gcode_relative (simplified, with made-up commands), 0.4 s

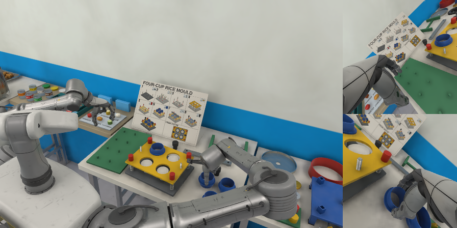R 653 -224 46, 0 0 -100, 97 24 0, 59, tips 12 12 134, 26 88 136, 7 88 135, -11 43 71. L 594 331 187, 0 0 -100, -96 26 0, 71, tips 12 -7 134, 26 -94 136, 7 -94 135, -10 -44 71. Base. Camera -171 -496 893, 74 42 -52, 51 -86 3

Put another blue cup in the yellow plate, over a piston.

T1 G91 G1 X0.0 Y0.3 Z13.1 A0.0 B0.1 C-0.6 S42.2
T1 M100 (thumb) 1.8 19.5 -2.0
T1 M100 (index) -0.8 -4.4 -0.9
T1 M100 (middle) -0.8 -9.4 -1.9
T1 M100 (ring) 0.0 -0.1 -2.6
